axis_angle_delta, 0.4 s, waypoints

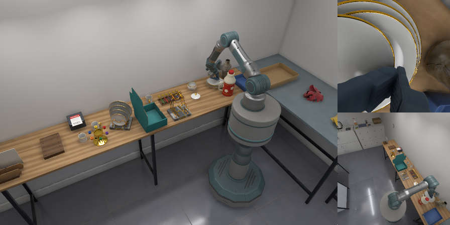R 459 -445 849, -21 -43 -88, -37 -80 48, 0. Base. Camera -160 1522 2283, 37 -63 -68, -87 -50 -1

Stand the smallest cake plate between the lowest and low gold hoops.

position: 2.5 5.4 3.8; rotation: -0.91 0.42 0.01 5.5; gripper: 3.0
base: 0.0 0.0 0.0
